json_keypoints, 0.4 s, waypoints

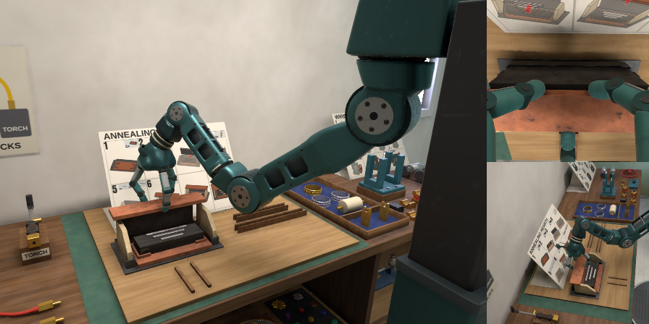R 553 258 927, -2 1 -100, -48 -88 0, 63, tips 0 -37 151, 30 17 151, -43 25 153. Base. Camera -322 524 1320, 82 -49 -30, -51 -86 3
{"arm": {"points": [555.0, 257.7, 1047.2, 572.5, 295.0, 927.1, 532.6, 221.9, 927.4], "thumb": [0.0, -36.6, 150.6], "index": [29.5, 17.0, 150.8], "middle": [-42.5, 24.6, 152.8]}, "base": [0.0, 0.0, 0.000]}

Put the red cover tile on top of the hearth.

{"arm": {"points": [555.5, 255.8, 1046.7, 569.1, 286.4, 926.5, 536.4, 226.1, 927.0], "thumb": [0.0, -28.6, 148.3], "index": [12.7, 7.6, 144.3], "middle": [-15.1, 8.7, 145.3]}, "base": [-0.2, 0.0, 0.000]}
